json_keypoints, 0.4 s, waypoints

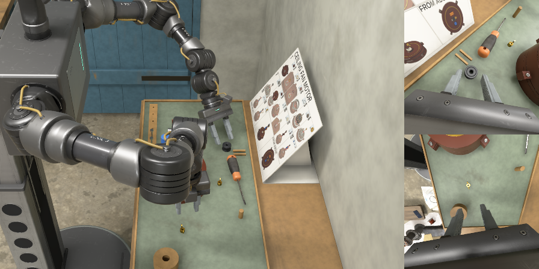R 436 -254 169, 0 0 -100, 98 19 0, 39. L 572 150 49, 33 -55 -77, -86 -51 0, 44. Base. Camera 405 -1148 1294, 5 73 -69, 100 -4 4
{"right": {"points": [435.8, -253.9, 289.4, 406.8, -259.2, 169.4, 464.5, -248.1, 169.3]}, "left": {"points": [533.1, 216.1, 141.2, 544.5, 133.3, 49.3, 599.9, 165.9, 49.3]}, "base": [0.0, 0.0, 0.000]}

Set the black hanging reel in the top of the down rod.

{"left": {"points": [541.8, 202.0, 121.4, 553.3, 119.3, 29.4, 608.7, 151.9, 29.4]}}
